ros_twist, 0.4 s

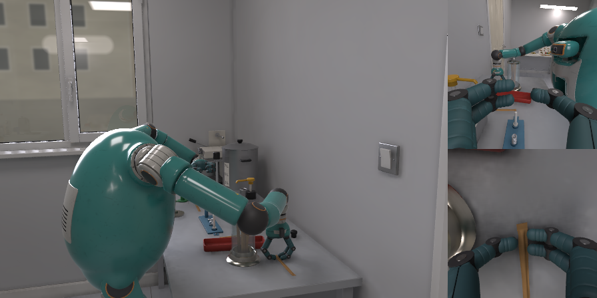R 461 -261 -1, 0 1 -100, 97 -26 0, 12, tips 0 -15 130, 12 14 131, -12 14 131. L 415 251 255, -26 -96 0, -96 26 1, 21, tips 0 20 129, 12 -18 131, -12 -18 131. Base. Camera -356 -1368 614, 47 87 -15, 88 -48 -2

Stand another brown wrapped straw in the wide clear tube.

right_twist: {linear: {x: 0.000, y: 0.003, z: 0.001}, angular: {x: 0.00, y: 0.00, z: 0.00}}
right_gripper: {position: 0.002}
right_thumb: {thumb_x: 0.000, thumb_y: 0.000, thumb_z: -0.004}
right_index: {index_x: 0.000, index_y: 0.000, index_z: -0.003}
right_middle: {middle_x: 0.000, middle_y: -0.001, middle_z: -0.003}
left_twist: {linear: {x: 0.000, y: 0.000, z: 0.000}, angular: {x: 0.00, y: 0.00, z: 0.00}}
left_gripper: {position: 0.021}
left_thumb: {thumb_x: 0.000, thumb_y: 0.000, thumb_z: 0.000}
left_index: {index_x: 0.000, index_y: 0.000, index_z: 0.000}
left_middle: {middle_x: 0.000, middle_y: 0.000, middle_z: 0.000}
cmd_vel: {linear: {x: 0.000, y: 0.000}, angular: {z: 0.000}}
